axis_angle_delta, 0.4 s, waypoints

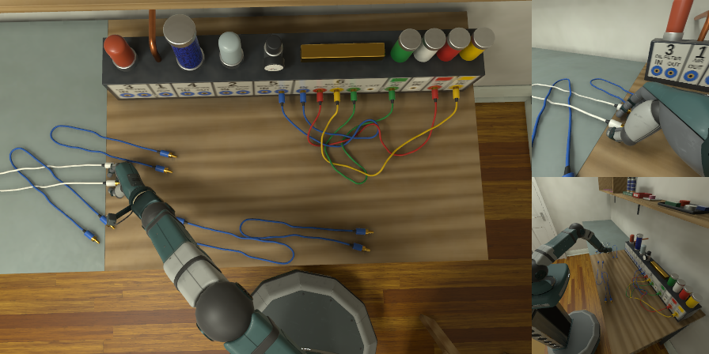R 437 648 22, -17 62 -77, 96 29 2, 14, tips 15 26 124, 15 67 125, 6 43 74. Base. Camera 366 235 1276, 13 2 -99, 19 -98 1

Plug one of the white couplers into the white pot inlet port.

position: 0.0 -0.1 -1.0; rotation: 0.99 0.08 -0.08 0.1; gripper: 0.5; thumb: 0.0 0.8 -0.1; index: 0.0 -0.7 -0.1; middle: 0.0 0.0 -0.1
base: 0.0 0.0 0.0
